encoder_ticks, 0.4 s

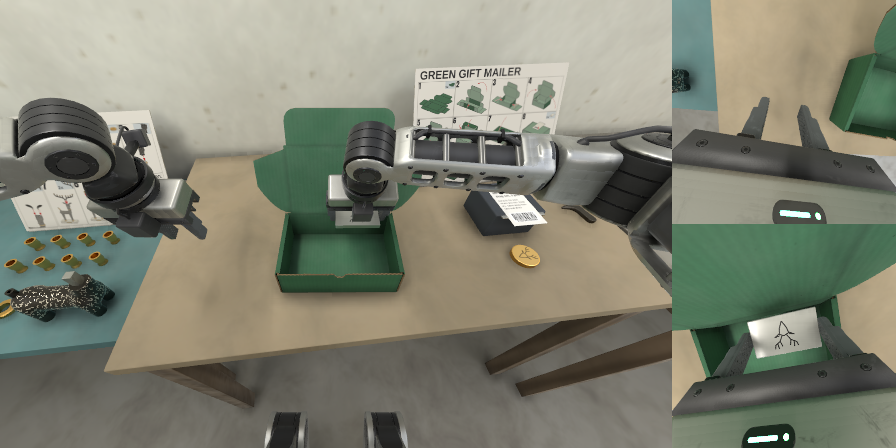R joints 79 24 -90 104 58 -85 81, 473 -43 111, 37 0 -93, 0 -100 0, 89. L joints 86 70 -89 128 75 -81 60, 392 257 152, 26 0 -97, -1 -100 0, 40. Torso joints 394. Base. Head 0 49. Camera 118 0 484, 66 0 -75, 0 -100 0
2950,2316,1028,3226,2705,1080,2972,89,3031,2839,1035,3509,2896,1126,2727,40,394,0,0,2048,2048,2603

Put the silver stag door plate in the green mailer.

2936,2304,1020,3213,2690,1092,2977,79,3030,2839,1034,3509,2895,1127,2727,40,395,0,0,2048,2048,2602
